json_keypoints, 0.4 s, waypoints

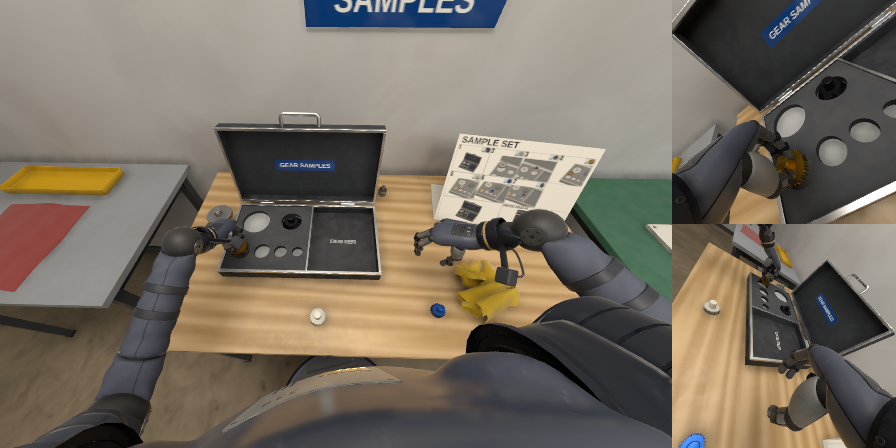R 327 -312 171, 4 4 -100, 71 71 5, 48, tips 15 15 125, 24 78 125, 6 78 125, -10 40 66, -21 39 60. L 533 207 80, 3 -1 -100, -97 23 -3, 13, tips 15 -33 124, 23 -60 125, 5 -61 125, -10 -43 56, -22 -42 51. Base. Head -13 54. Camera 122 -16 682, 57 -13 -81, -22 -98 0
{"right": {"points": [322.7, -316.3, 290.6, 303.3, -335.7, 168.9, 351.2, -287.9, 172.5], "thumb": [14.8, 15.4, 124.5], "index": [24.0, 78.3, 125.5], "middle": [6.2, 78.2, 124.9], "ring": [-9.9, 39.8, 65.8], "little": [-21.5, 39.0, 59.8]}, "left": {"points": [528.7, 208.1, 200.0, 516.7, 211.1, 79.5, 548.8, 203.5, 80.6], "thumb": [14.8, -32.5, 123.7], "index": [23.4, -59.9, 124.7], "middle": [5.1, -61.0, 124.8], "ring": [-10.1, -43.3, 55.8], "little": [-21.6, -41.5, 51.1]}, "base": [0.0, 0.0, 0.000], "head": [-0.219, 0.950]}

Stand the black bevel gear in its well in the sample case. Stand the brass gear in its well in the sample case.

{"right": {"points": [244.6, -345.5, 242.6, 220.7, -362.7, 121.4, 275.7, -322.6, 124.0], "thumb": [14.9, 15.5, 124.5], "index": [23.9, 77.9, 124.7], "ring": [-9.9, 39.8, 65.9], "little": [-21.2, 39.1, 58.9]}, "left": {"points": [528.9, 208.3, 201.5, 523.4, 209.9, 81.2, 542.8, 205.2, 81.9], "thumb": [16.1, -55.6, 114.7], "index": [21.8, -49.0, 121.0], "middle": [5.2, -47.1, 117.9], "ring": [-10.2, -43.7, 55.5], "little": [-21.2, -41.6, 51.8]}}
